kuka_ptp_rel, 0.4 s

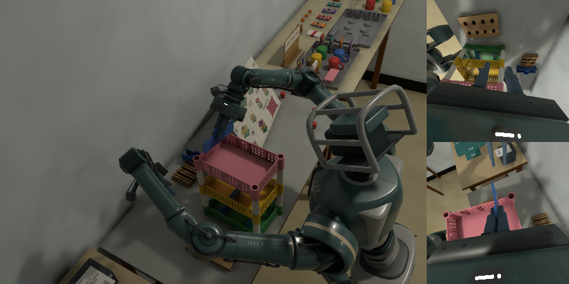R joints 107 25 -71 84 -66 74 -14, 481 33 405, 13 69 -71, 98 -18 1, 3. L joints 109 35 -86 52 -63 109 -82, 548 245 321, -12 -35 -93, 95 -32 0, 34. Torso joints 265. Base. Camera -75 789 1291, 43 -57 -70, -85 -52 -10

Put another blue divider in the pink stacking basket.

R: PTP_REL {A1 -2.81, A2 1.44, A3 0.37, A4 2.90, A5 0.58, A6 -0.91, A7 -2.62}
R: GRIP(0.0)
L: PTP_REL {A1 0.05, A2 0.03, A3 0.01, A4 0.07, A5 0.02, A6 0.02, A7 0.06}
